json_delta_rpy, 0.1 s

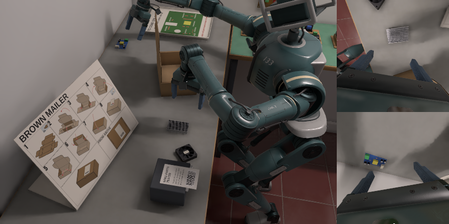R 645 -399 97, 38 22 -90, -52 86 0, 110. L 423 134 113, 1 -1 -100, 83 -56 1, 102. Base. Camera 539 1082 946, -3 -73 -69, -100 4 1

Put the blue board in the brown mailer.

{"right": {"position": {"x": 9.4, "y": -7.0, "z": -3.8}, "rotation": {"roll": 0.5, "pitch": -1.3, "yaw": -7.9}}, "left": {"position": {"x": 9.7, "y": 9.5, "z": -15.5}, "rotation": {"roll": 0.0, "pitch": 0.0, "yaw": 5.4}}}
